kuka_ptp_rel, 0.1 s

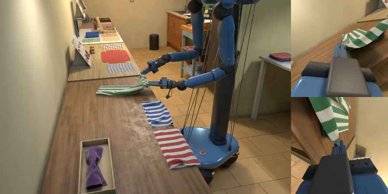R joints -15 -17 111 -23 -36 -63, 515 -149 901, 87 0 -49, 49 0 87, 5. L joints -13 -17 91 155 -19 167, 506 86 906, 93 -36 2, -28 -76 -59, 2. Torso joints 720. Base. Camera 846 1639 1540, -18 -89 -42, -98 20 -2

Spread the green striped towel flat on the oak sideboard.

R: PTP_REL {A1 -0.54, A2 -1.17, A3 -1.28, A4 -2.07, A5 1.81, A6 2.77}
R: GRIP(0.1)
L: PTP_REL {A1 -0.46, A2 -0.95, A3 -0.58, A4 0.84, A5 0.03, A6 -0.83}
L: GRIP(0.0)
